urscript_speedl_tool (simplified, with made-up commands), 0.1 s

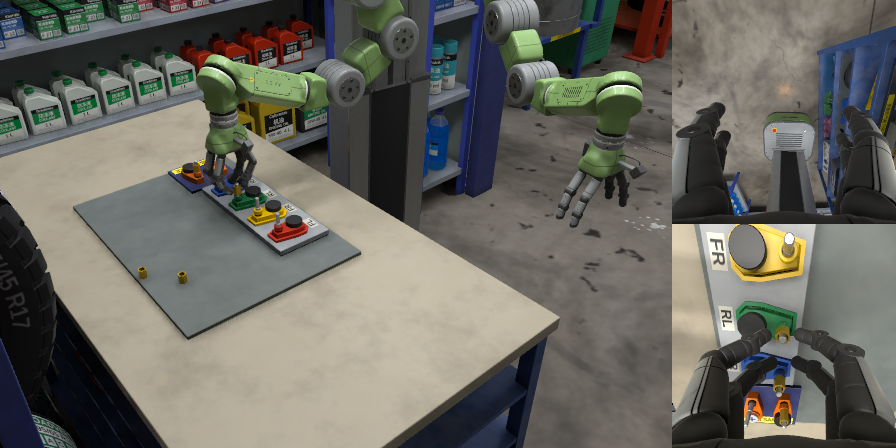R -247 747 1293, 0 100 0, -72 0 -70, 24, tips 18 -21 146, 18 19 146, -18 16 145, -18 -16 145. L 533 749 1176, 0 100 0, -86 0 -51, 126, tips 18 74 147, 18 -74 147, -18 -74 147, -18 74 147. Base. Camera 826, -1 55 83, 100 1 0

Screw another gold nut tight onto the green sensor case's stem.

right: speedl(in_tool([0.003, 0.036, 0.001, -0.02, -0.02, -2.06]), a=5)
right: rq_move(205)
right: set_thumb([0.000, 0.000, 0.000])
right: set_index([0.000, 0.000, 0.000])
right: set_middle([0.000, 0.000, 0.000])
right: set_ring([0.000, 0.000, 0.000])
left: speedl(in_tool([0.000, 0.000, 0.000, 0.00, 0.00, 0.00]), a=5)
left: rq_move(0)
left: set_thumb([0.000, 0.000, 0.000])
left: set_index([0.000, 0.000, 0.000])
left: set_middle([0.000, 0.000, 0.000])
left: set_ring([0.000, 0.000, 0.000])
set_base([0.000, 0.000, 0.00])
